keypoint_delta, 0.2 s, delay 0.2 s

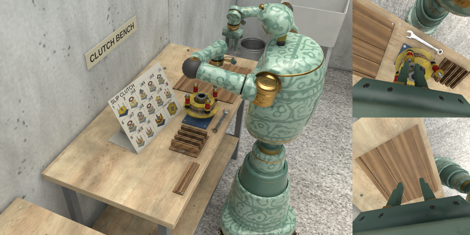R 317 1056 1947, 0 100 0, 81 0 -58, 43. L 199 1087 1611, 0 100 -1, -18 -1 -98, 16. Base. Camera 1273, 0 63 78, 100 1 0

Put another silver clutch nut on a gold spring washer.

R500500500 L503506505503500517497499486 B500500500
